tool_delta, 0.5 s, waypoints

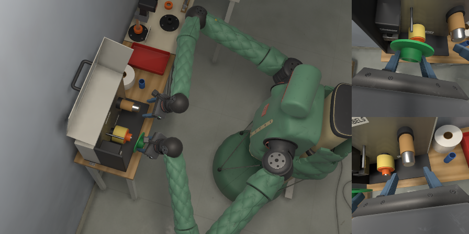R -32 1588 682, -66 73 18, 24 -3 97, 67. L -48 1593 506, -60 74 29, 43 0 90, 51. Base. Camera 1768, 6 93 37, 100 -6 0

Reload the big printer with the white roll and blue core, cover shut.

R491498519499501505500 L500500500501500499490 B500499500
